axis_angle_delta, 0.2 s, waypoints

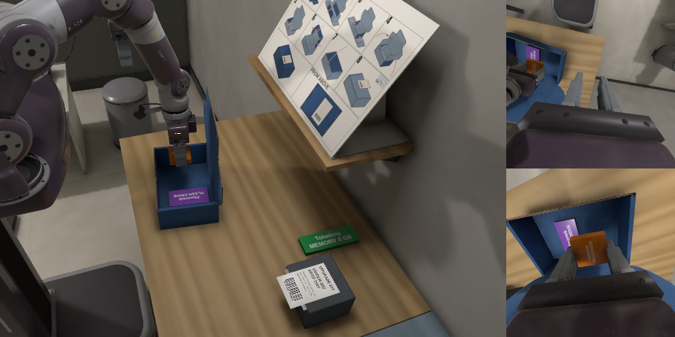R 400 -12 119, 1 -1 -100, 14 99 -1, 55. L 314 190 303, 0 0 -100, -1 100 0, 30. Base. Camera 271 -817 846, 28 66 -69, 94 -34 5

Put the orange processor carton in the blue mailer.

right position: 0.2 1.1 -1.3; rotation: 0.93 -0.36 0.05 0.7; gripper: 4.6
left position: 0.0 -0.1 0.0; rotation: -0.04 -0.29 -0.95 0.5
base: 0.0 0.1 0.0
